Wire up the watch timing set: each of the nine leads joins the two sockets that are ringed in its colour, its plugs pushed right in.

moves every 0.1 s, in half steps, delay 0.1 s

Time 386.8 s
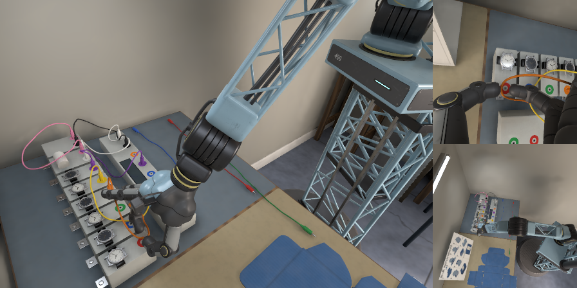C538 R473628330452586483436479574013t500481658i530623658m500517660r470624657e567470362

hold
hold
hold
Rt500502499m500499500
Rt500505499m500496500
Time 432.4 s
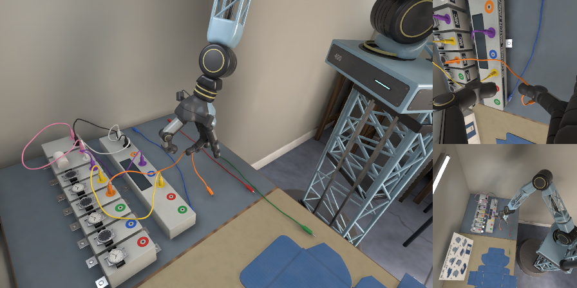C538 R486620396468592477575540553037t500474658i530624657m500534666r470625657e536450449

Rm500501501
Rm500501501
Rm500501501
R504500504m500501501
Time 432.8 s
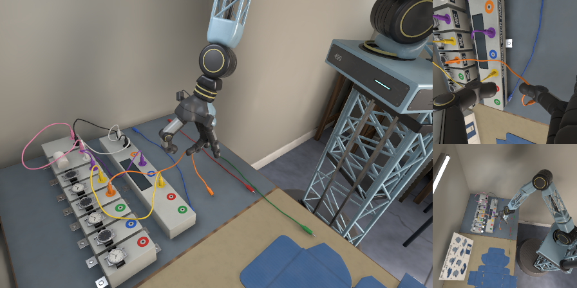C538 R486620396468592477575540553038t500474658i530624657m500536667r470625657e536450449

R508500506m500501501
R510500508m500501501
R512500508m500501501
R512500506498500502500m500501501
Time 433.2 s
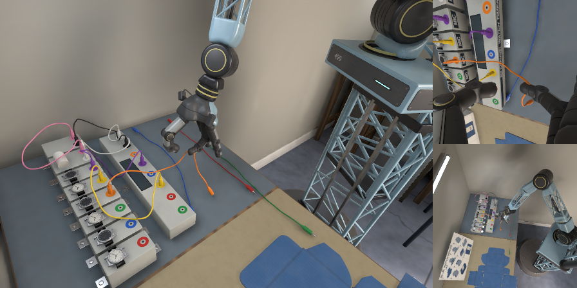C538 R488620397467592477575540553040t500474658i530624657m500538668r470625657e536450450

R510500506m500501501
R510500508m500502501
R510500506
R510500504m500502501
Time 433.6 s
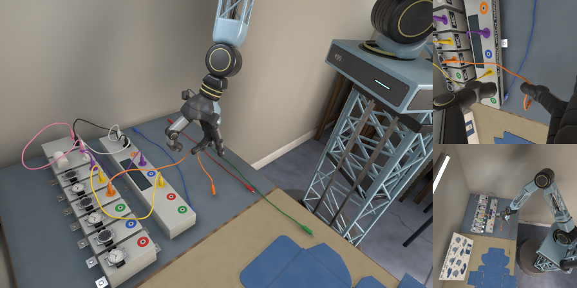C538 R490620398467591476575541552042t500474658i530624657m500539669r470625657e536450454

R510500506
R510500508m500501501
R510498508m500501501
R510500506m500501501
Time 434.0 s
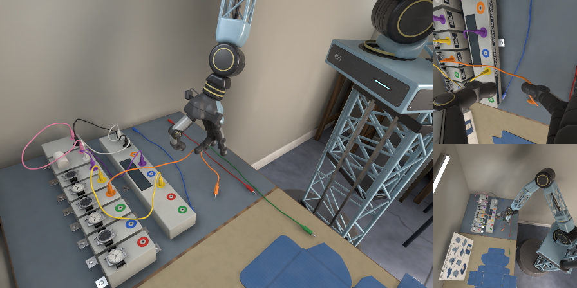C538 R492620400467591476575541552043t500474658i530624657m500541670r470625657e536450456

R510500506m500501501
R510500506m500502501
R510500508
R510500508m500502501
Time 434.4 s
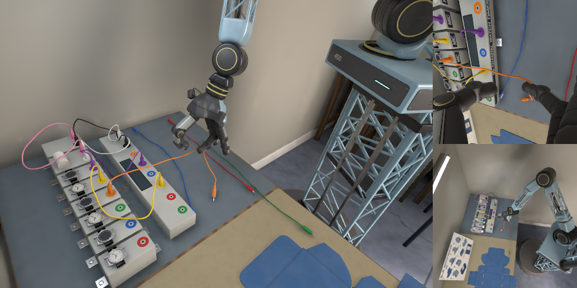C538 R494620401467591476575541552044t500475658i530624657m500542671r470625657e536450458

R510500506
R512500506
R512500508m500503501
R512500510
